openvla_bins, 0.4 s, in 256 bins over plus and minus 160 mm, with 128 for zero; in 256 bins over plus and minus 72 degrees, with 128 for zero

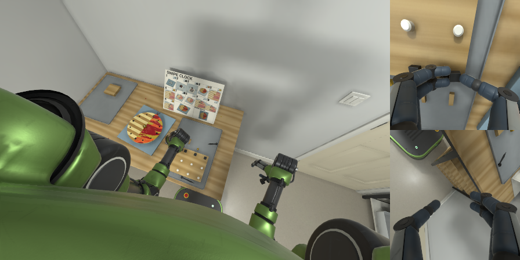R 358 227 839, -25 11 96, -52 -85 -4, 56, tips 0 -37 145, 12 36 147, -12 36 147. L -131 121 1013, 5 47 88, -94 -28 20, 14, tips 0 16 128, 12 -15 130, -12 -15 130. Base. Camera 1828, 0 -46 -89

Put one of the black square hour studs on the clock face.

128 128 128 128 128 128 113 128 128 128 128 128 128 128 128 128 126 114 108 128 128 128 0 128 127 129 128 130 128 128 130 128 128 128 128
